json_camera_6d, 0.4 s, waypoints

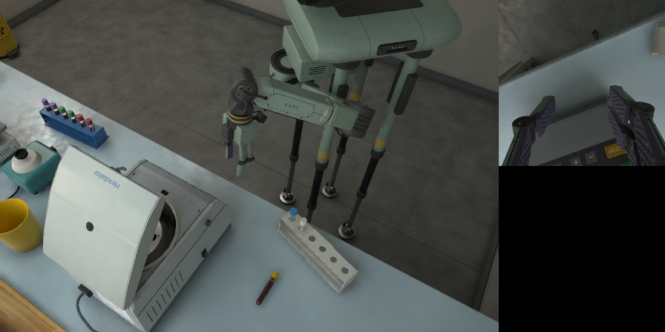R -36 -15 1139, -8 74 67, 57 59 -57, 63. Camera 1058, -1 -61 -79
{"arm": {"position": [-0.036, -0.015, 1.139], "rotation": [0.816, -0.340, 0.467, 0.573, 0.586, -0.574], "gripper": 0.063}}

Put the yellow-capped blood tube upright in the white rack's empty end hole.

{"arm": {"position": [0.016, 0.106, 1.068], "rotation": [0.648, -0.424, 0.633, 0.754, 0.477, -0.452], "gripper": 0.063}}
